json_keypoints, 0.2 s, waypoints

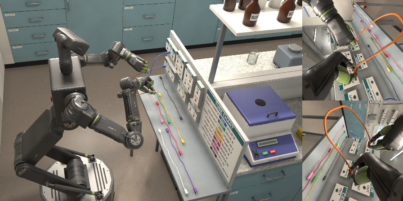R 483 -59 201, 77 -21 -60, 25 97 -1, 2, tips 15 35 124, 16 59 125, 7 45 63, -10 43 56, -22 42 51. L 480 83 250, 76 23 -61, -27 96 1, 2, tips 15 -35 124, 16 -58 125, 7 -45 62, -10 -42 56, -22 -42 51. Base. Camera -14 -1401 1373, 26 71 -66, 96 -28 7
{"right": {"points": [390.3, -34.4, 273.3, 480.4, -69.7, 201.5, 485.8, -48.8, 201.2], "thumb": [14.9, 35.4, 123.8], "index": [15.8, 59.0, 125.0], "middle": [6.8, 45.0, 62.9], "ring": [-10.0, 43.1, 55.8], "little": [-21.8, 41.6, 50.7]}, "left": {"points": [388.1, 55.6, 322.9, 476.7, 93.1, 250.4, 482.6, 72.2, 250.1], "thumb": [14.7, -35.1, 124.1], "index": [15.7, -58.3, 125.5], "middle": [6.7, -45.4, 62.3], "ring": [-9.9, -42.2, 55.8], "little": [-21.7, -41.7, 50.5]}, "base": [0.0, 0.0, 0.000]}

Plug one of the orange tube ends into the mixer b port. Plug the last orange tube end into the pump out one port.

{"right": {"points": [414.8, -36.0, 291.8, 508.5, -57.3, 219.2, 510.8, -37.4, 219.1], "thumb": [15.8, 46.1, 120.6], "index": [17.7, 47.2, 121.1], "middle": [6.8, 45.0, 62.8], "ring": [-10.2, 43.4, 55.7], "little": [-20.6, 39.9, 52.1]}, "left": {"points": [406.4, 49.1, 348.2, 498.3, 72.4, 274.1, 501.1, 52.5, 273.9], "thumb": [15.8, -48.0, 119.6], "index": [17.5, -45.6, 120.8], "ring": [-9.4, -41.1, 56.8], "little": [-21.1, -40.9, 51.2]}, "base": [0.0, 0.8, 0.000]}
